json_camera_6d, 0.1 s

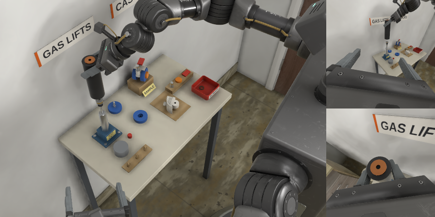R -234 -126 1138, -78 35 52, 7 -78 62, 49. L -166 199 884, -27 -61 74, 94 -1 33, 110. Camera 1179, -1 -63 -78
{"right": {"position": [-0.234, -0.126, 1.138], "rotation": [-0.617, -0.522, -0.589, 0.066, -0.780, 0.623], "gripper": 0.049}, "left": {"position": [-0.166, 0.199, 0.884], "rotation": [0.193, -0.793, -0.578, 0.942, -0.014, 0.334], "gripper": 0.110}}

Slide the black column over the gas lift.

{"right": {"position": [-0.233, -0.123, 1.146], "rotation": [-0.615, -0.525, -0.589, 0.066, -0.778, 0.625], "gripper": 0.039}, "left": {"position": [-0.165, 0.197, 0.885], "rotation": [0.194, -0.794, -0.577, 0.942, -0.013, 0.335], "gripper": 0.110}}
